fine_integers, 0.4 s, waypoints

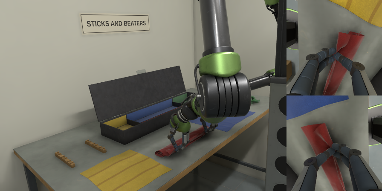R 292 -119 835, 17 0 -98, -97 17 -17, 0, tips 0 -7 146, 12 2 147, -12 3 147. L 293 119 834, 17 0 -98, 97 17 17, 0, tips 0 6 145, 12 -4 147, -12 -3 146. Base. Camera -289 822 1295, 72 -65 -24, -68 -73 -8
29244,-11876,83482,-19318,22960,-1648,0,0,-650,14550,1152,228,14677,-1151,334,14694,29307,11886,83376,19280,22987,1637,0,0,591,14496,1151,-411,14666,-1151,-312,14635,0,0,0

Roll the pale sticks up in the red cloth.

29197,-12094,83412,-19323,23029,-1691,2912,0,-2867,14504,1151,2573,14640,-1151,2376,14665,29244,12089,83273,19286,23052,1664,2702,0,2599,14558,1151,-2265,14635,-1152,-2560,14709,-8,2,-1
